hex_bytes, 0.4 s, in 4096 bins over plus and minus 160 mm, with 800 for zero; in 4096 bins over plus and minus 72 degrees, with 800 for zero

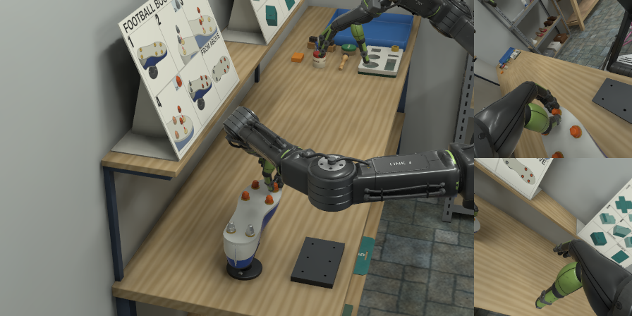R 273 713 1780, 0 100 0, -92 0 39, 96, tips 15 -12 123, 21 106 124, 4 106 125, -13 107 122, -28 104 102. L 88 930 1506, 0 100 0, -66 0 -75, 9, tips 16 -34 124, 23 -59 125, 6 -58 125, -10 -43 56, -22 -42 51. Base. Camera 1074, 0 49 87, 100 0 0

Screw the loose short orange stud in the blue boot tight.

7FB8048038008008000008008008008008008008008008008008008008008008007F67FD80B7F97FB602E218318BC83580E7A08188037A481F800800800800800800800800800
